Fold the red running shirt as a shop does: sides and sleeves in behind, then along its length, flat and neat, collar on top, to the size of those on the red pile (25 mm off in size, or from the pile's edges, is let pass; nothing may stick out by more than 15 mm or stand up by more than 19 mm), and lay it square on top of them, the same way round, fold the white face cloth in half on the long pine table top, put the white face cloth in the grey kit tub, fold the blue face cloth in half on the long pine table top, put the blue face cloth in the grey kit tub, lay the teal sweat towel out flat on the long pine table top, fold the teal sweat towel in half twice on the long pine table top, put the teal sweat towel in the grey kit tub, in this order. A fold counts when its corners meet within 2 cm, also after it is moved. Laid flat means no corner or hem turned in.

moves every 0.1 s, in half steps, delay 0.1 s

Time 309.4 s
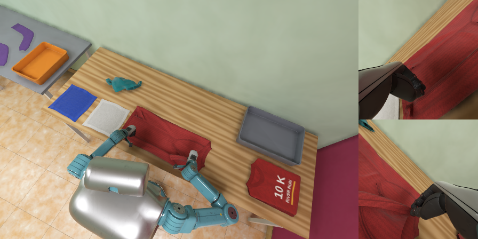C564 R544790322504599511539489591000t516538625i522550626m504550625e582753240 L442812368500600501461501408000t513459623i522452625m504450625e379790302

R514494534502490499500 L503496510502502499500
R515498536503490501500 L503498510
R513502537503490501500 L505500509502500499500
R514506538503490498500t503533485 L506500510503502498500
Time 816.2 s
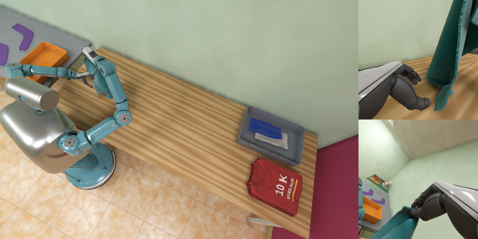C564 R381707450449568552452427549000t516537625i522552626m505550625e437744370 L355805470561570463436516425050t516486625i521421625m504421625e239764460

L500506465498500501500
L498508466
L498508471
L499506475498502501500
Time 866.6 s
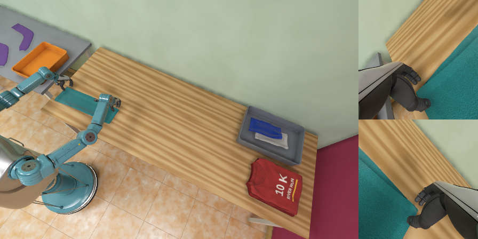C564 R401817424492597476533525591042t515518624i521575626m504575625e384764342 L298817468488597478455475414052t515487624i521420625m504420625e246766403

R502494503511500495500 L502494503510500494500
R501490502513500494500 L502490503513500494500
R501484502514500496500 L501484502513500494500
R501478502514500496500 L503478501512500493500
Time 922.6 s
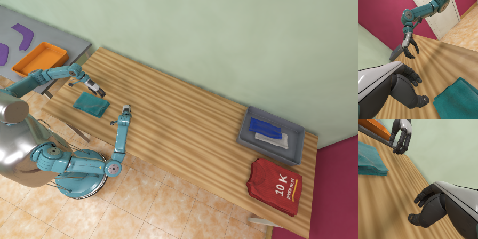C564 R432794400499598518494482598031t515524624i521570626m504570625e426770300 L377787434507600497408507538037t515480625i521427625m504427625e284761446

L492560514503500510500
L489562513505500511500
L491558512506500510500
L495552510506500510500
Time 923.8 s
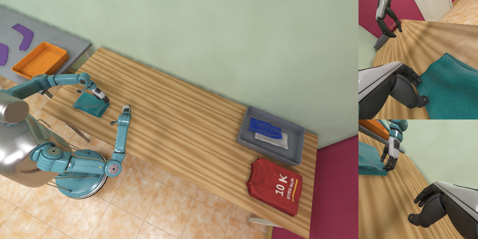C564 R432794400499598518494482598031t515524624i521570626m504570625e426770300 L373815439490599504408489538037t515480625i521427625m504427625e286768442

L502510499
L502506499
hold
hold
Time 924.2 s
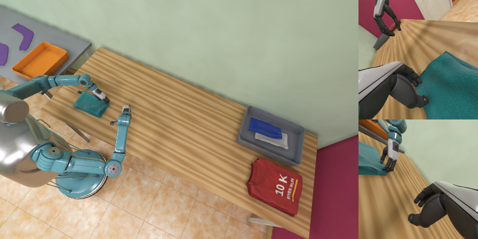C564 R432794400499598518494482598031t515524624i521570626m504570625e426770300 L374817438490599504408490538037t515480625i521428625m504427625e287769441

L500502500
Li500499500
hold
Li501498501
Lt500499500
hold
Li500498500
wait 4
Lt501499499i500498500
hold
Li500497500
hold
hold
Li500498500
Lt500496500i500502500m500501500
Lt500492499i500505499m500502499
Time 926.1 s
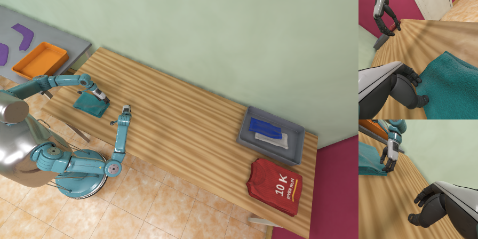C564 R432794400499598518494482598031t515524624i521570626m504570625e426770300 L374817438490599504408490538036t515478624i521427625m504427625e287769441

Lt500492499m500503500
L500502500t500495500i500504500
Lt500499500i500502500
Lt500501500m500501500
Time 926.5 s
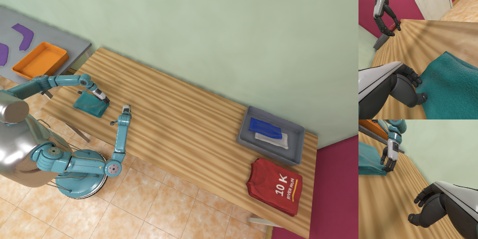C564 R432794400499598518494482598031t515524624i521570626m504570625e426770300 L374817438490599504408490538026t516472623i521431624m504430625e287769441

Lt500502500i500501500m500501500
hold
Lt500502501i500500501
Lt500502501i500499501
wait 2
L500500500
L500496500
L500488500499500498500e497490507
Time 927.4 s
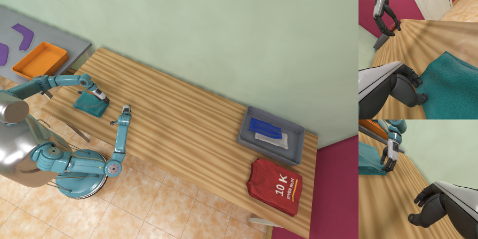C564 R432794400499598518494482598031t515524624i521570626m504570625e426770300 L374817438490599504408490538027t515474624i521432625m504431625e287769441

L498482501
L498476501
L500470500499500498500t500502500i500499500m500499500
L498468501498500497500t500505500i500496500m500496500
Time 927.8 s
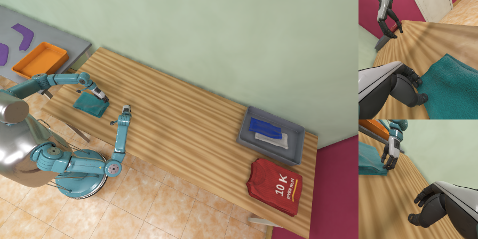C564 R432794400499598518494482598031t515524624i521570626m504570625e426770300 L374813438491600504408491538028t515474624i521431626m504431625e286767442

L495468503497500495500
L488468503499500494500
L479466504498500492500t500501500
L471466506497500490500
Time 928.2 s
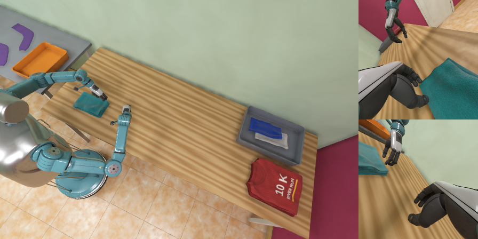C564 R432794400499598518494482598031t515524624i521570626m504570625e426770300 L372806439495600503408495538036t515479624i521428626m504428625e283765444

L465466507495500491500
L464468506496500493500
L464472506497500495500
L471480506497500495500
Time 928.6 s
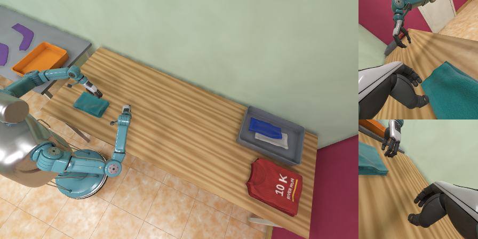C564 R432794400499598518494482598031t515524624i521570626m504570625e426770300 L365799440501600500408501538037t515479624i521427626m504427625e274764446

L481488504
L491494501
hold
L500500500
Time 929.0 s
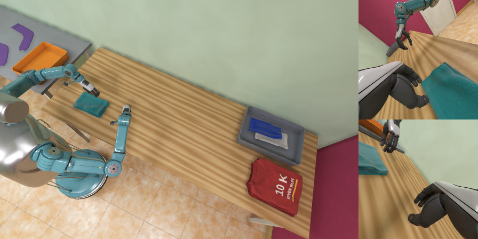C564 R432794400499598518494482598031t515524624i521570626m504570625e426770300 L361796441503600499408504538037t515479624i521427626m504427625e269764447

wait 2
B498500503
B489498512
B476495527
B463491543
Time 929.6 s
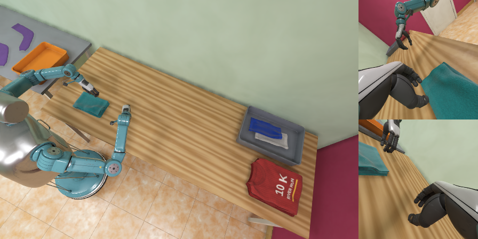C564 R431794401498598517492483598031t515524624i521570626m504570625e426770300 L359797440503600498407503537037t515479624i521427626m504427625e267764445

B453488555
B445486563
B442486567
B442486568
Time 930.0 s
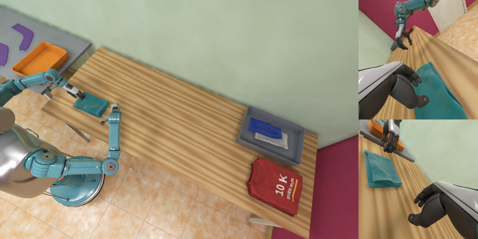C564 R413794402496598517479482596031t515524624i521570626m504570625e420770302 L337797432503600499403503524037t515479624i521427626m504427625e241764420

B446486563
B454488555
B464491543
B477494528
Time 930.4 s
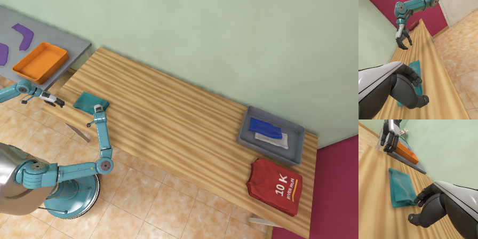C564 R383794398493598516459482590031t515524624i521570626m504570625e413770303 L303796411504600500400504503037t515479624i521427626m504427625e214764384

B490498512
hold
hold
hold
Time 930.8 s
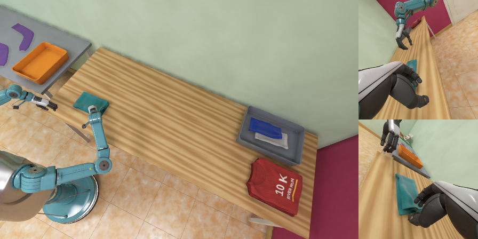C564 R377794396492598516454482587031t515524624i521570626m504570625e412770303 L295796405504600500400504497037t515479624i521427626m504427625e209764374

hold
hold
hold
R499500503t500495500i500505499m500505500 L497500502500498500500
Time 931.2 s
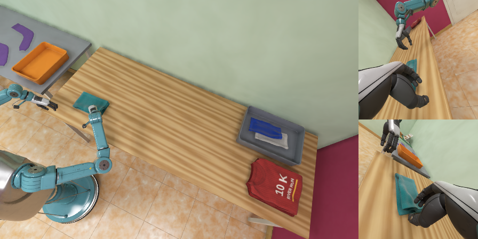C564 R377794397492598516455482587031t515524624i521570626m504570625e412770303 L296796405503600500400503498037t515479624i521427626m504427625e209764374

R499502505t500489500i500511499m500511500 L495498503502496499500
R497504514503500501500t500485500i500515500m500515500 L488496507501492497500
R495504522 L484494512501488497500
R493504527504502502500 L477492516502484496500
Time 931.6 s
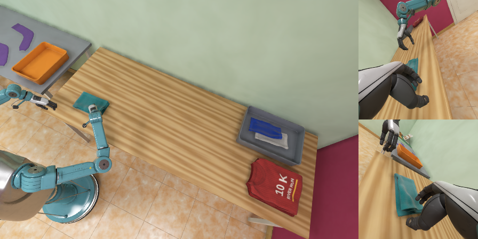C564 R376794399491598517455481587055t515512624i521582625m504583625e411771304 L294796406505600501400505493037t515479624i521427626m504427625e207764374

R490506534504502502500 L472490519501482495500
R489508540505502501500 L467488522503478493500
R489510544505502501500 L463488525503476493500
R491510543507502503500 L463488525503474493500
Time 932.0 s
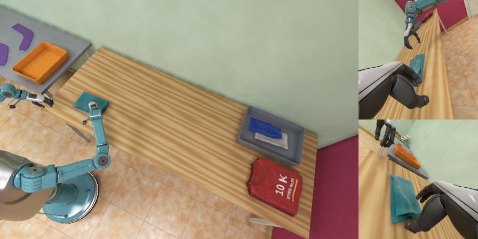C564 R374796406490598519456478587062t515508624i521585626m504586625e407773309 L288794411508600504403509479037t515479624i521427626m504427625e201763371

R491508543507502503500 L463486525503474493500
R489510544507502503500 L463486525503476493500
R489510544507502503500 L463488525503476493500
R489510544505502501500 L464488526503476493500
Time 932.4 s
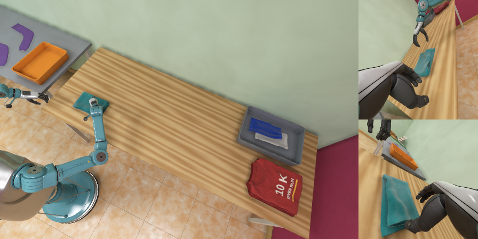C564 R372798416488596524458473587062t515508624i521585626m504586625e403774315 L280791416512599507408514462037t515479624i521427626m504427625e194762367

R489508544505502501500 L464486526504474495500
R489508544507502503500 L463488525502474496500
R489508544507502503500 L465488524503476493500
R491510543507502503500 L465488524503476493500
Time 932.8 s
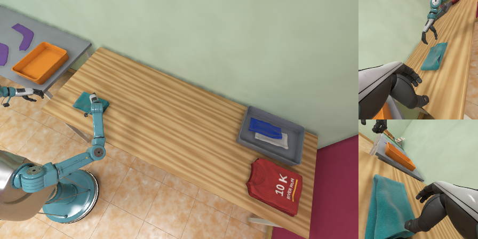C564 R370800425486595528459469586062t515508624i521585626m504586625e397774322 L273788422514598512418518446037t515479624i521427626m504427625e189761364

R491510543507502500500 L463488525503476493500
R490508541505504501500 L467488522503476493500
R491508538505502501500 L470488520503478493500
R493506530505502501500 L475492517502482496500
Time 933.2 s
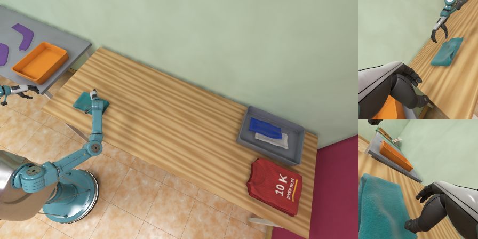C564 R368802434486594532461465585062t515508624i521585626m504586625e391774328 L266785427517597517429524433037t515479624i521427626m504427625e184760361

R496506524 L481494514501486497500
R496502516503502501500 L487496510502490499500
R497500511 L491496505502494499500
L497498502
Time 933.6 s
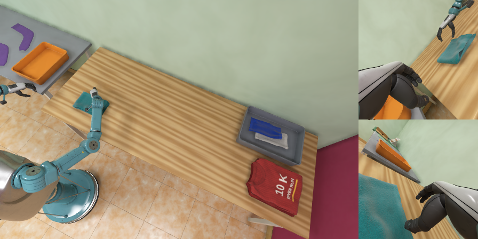C564 R366803439485593534462463585062t515508624i521585626m504586625e387773332 L262784429517597519436526427037t515479624i521427626m504427625e183760359

hold
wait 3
R503500501 L501500502
hold
hold
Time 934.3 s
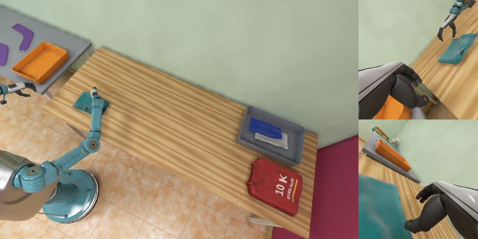C564 R367803439485593534462463585062t515508624i521585626m504586625e387773332 L262784430517597520437526427037t515479624i521427626m504427625e183760359

hold
R500504500
R502508499
R505514497
R507518496
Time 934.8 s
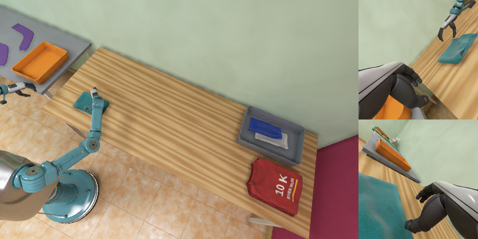C564 R367803439485593534462463585062t515508624i521585626m504586625e387773332 L262784430517597520437526427037t515479624i521427626m504427625e183760359

R507522496500498500500
R505524497
R502524499
R500524500
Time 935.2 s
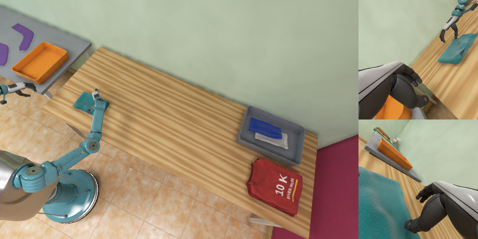C564 R368808438485593534462463585062t515508624i521585626m504586625e386774332 L262784430517597520437526427037t515479624i521427626m504427625e183760359

R500524500
R500524500
R500518500
R500510500
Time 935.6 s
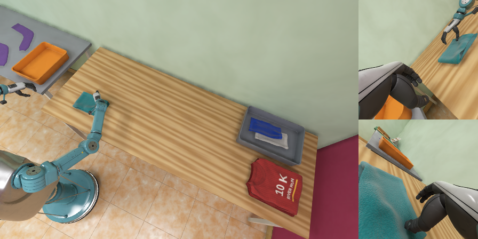C564 R368813438485593534462463585062t515508624i521585626m504586625e385776332 L262784430517597520437526427037t515479624i521427626m504427625e183760359

hold
R499502498
R500502496500502500500
R500502493
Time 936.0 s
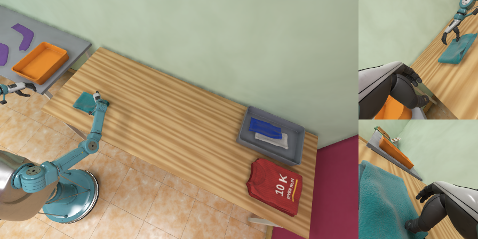C564 R368814438485593534462463585062t515508624i521585626m504586625e384776332 L262784430517597520437526427037t515479624i521427626m504427625e183760359

R499502491500502500500
R498502489500504500500t500499501
R499500487500504500500
R500500484501504502500
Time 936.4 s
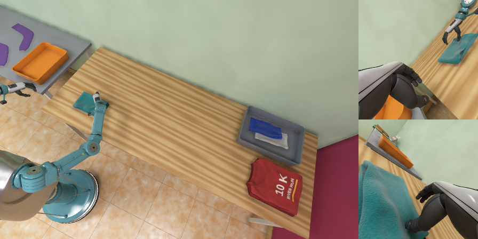C564 R368814436486593534464463586061t515509625i521585626m504586625e386778329 L262784430517597520437526427037t515479624i521427626m504427625e183760359

R499502482501506502500
R500502481500508500500t501498500
R499502479500508500500
R497500476500506500500t501497499
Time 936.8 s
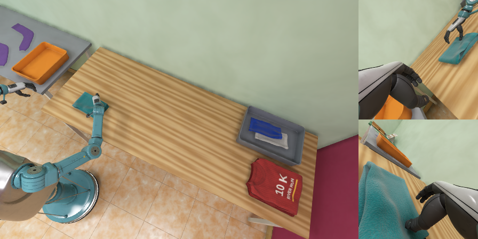C564 R368814433487593535468463587061t515509625i521585626m504586625e388780325 L262784430517597520437526427037t515479624i521427626m504427625e183760359

R496502474500508500500
R495502473500508500500e514512473
R492500475500508500500t501497500
R492500475498510501500
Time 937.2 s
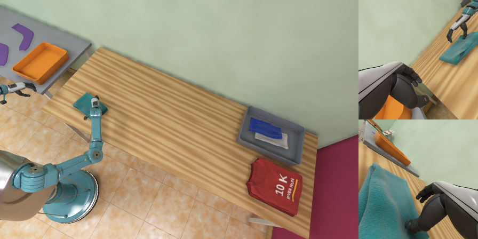C564 R367814427490593536473462589062t515509624i521585626m504586625e391783319 L262784430517597520437526427037t515479624i521427626m504427625e183760359

R490500476500510500500t501497500
R489502474500508500500
R489502474500508500500
R489502474500510500500
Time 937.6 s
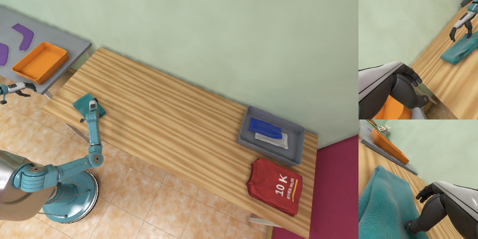C564 R365814422492593537479463590063t515507624i521585626m504586625e391787314 L262784430517597520437526427037t515479624i521427626m504427625e183760359

R487502475500510500500
R487500475500510500500
R487500475500508500500t501499500
R488502477500508500500
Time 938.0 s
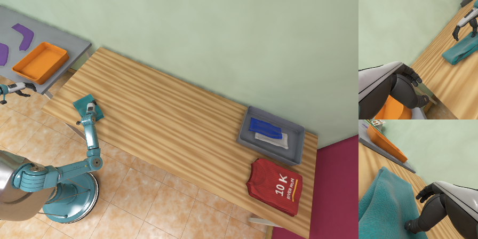C564 R363814417494593537485463591063t515507624i521585626m504586625e389791309 L262784430517597520437526427037t515479624i521427626m504427625e183760359

R493500485
hold
hold
R500502500
hold
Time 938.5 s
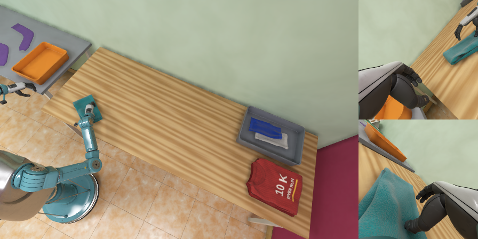C564 R362814414496593537488463592063t515508624i521585626m504586625e388793306 L262784430517597520437526427037t515479624i521427626m504427625e183760359

hold
R499502498500502500500t500499501
R498502497
R496500493500502500500
R494500490500504500500
R493500485501506502500
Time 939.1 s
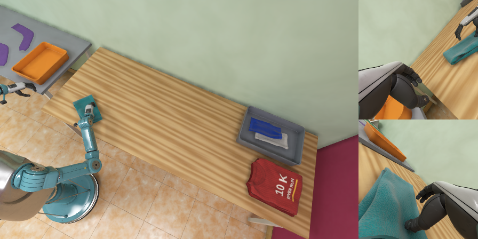C564 R361814413496593537489463592062t515509625i521585626m504586625e388794306 L262784430517597520437526427037t515479624i521427626m504427625e183760359

R492500484501506502500
R490502480500506500500t501498499
R488502479500508500500
R486502481500510500500
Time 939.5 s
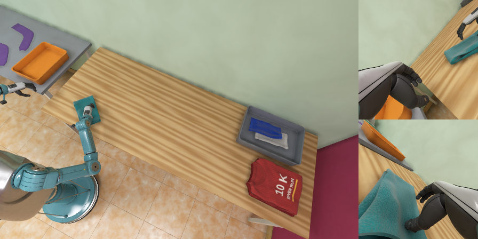C564 R360814410497593538492462592062t515509625i521585626m504586625e386796303 L262784430517597520437526427037t515479624i521427626m504427625e183760359

R484500482500508500500t501497500
R483500480500508500500
R483502480500508500500
R481502481500510500500
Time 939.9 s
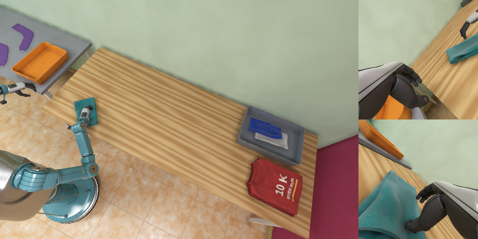C564 R357814406499593538498462593062t515508624i521585626m504586625e382799300 L262784430517597520437526427037t515479624i521427626m504427625e183760359

R482500483500510500500e483510492
R481500481500508500500
R481500481500508500500
R481502481500508500500
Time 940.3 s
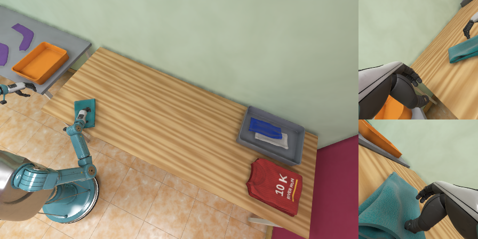C564 R353814402502593538505462592063t515508624i521585626m504586625e378802298 L262784430517597520437526427037t515479624i521427626m504427625e183759359

R482502483500508500500
R483502480500508500500
R483500480500510500500
R483500480500510500500
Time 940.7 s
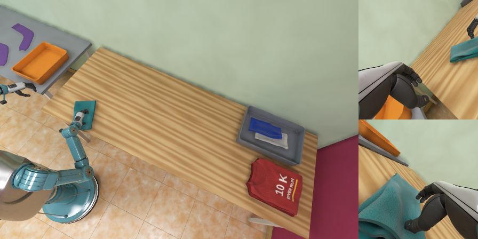C564 R350814398504593537510462592063t515508624i521585626m504586625e374804295 L262784430517597520437526427037t515479624i521427626m504427625e183759359

R483502480500508500500
R486502481500508500500
R487500482500508500500
R488500484500506500500t500498500
